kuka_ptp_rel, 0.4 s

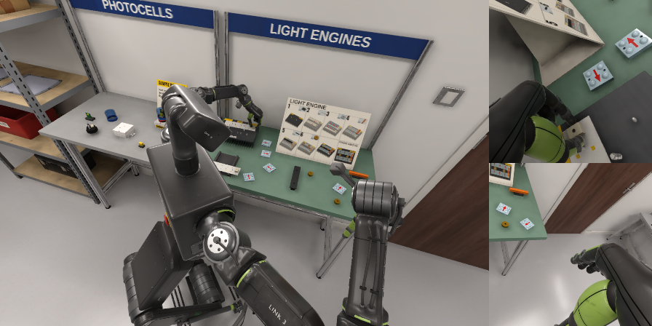R joints 119 79 -73 119 93 -98 41, 374 -338 347, 0 1 -100, 100 0 0, 96, tips 15 -12 123, 21 106 124, 4 106 125, -13 107 122, -28 104 102. L joints 89 62 -102 51 129 -61 -64, 548 493 62, -3 3 -100, -75 67 5, 8, tips 15 -31 124, 15 -63 125, 6 -45 63, -10 -43 56, -22 -42 51. Torso joints 423. Base. Camera -71 -459 870, 37 61 -70, 88 -47 5

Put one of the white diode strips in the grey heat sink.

R: PTP_REL {A1 0.05, A2 0.00, A3 0.03, A4 0.06, A5 0.04, A6 -0.05, A7 0.06}
L: PTP_REL {A1 0.31, A2 0.19, A3 -0.01, A4 0.30, A5 -0.20, A6 -0.14, A7 0.26}
L: GRIP(14.9)
L: SET_thumb({thumb_x 0.2, thumb_y 2.7, thumb_z -0.1})
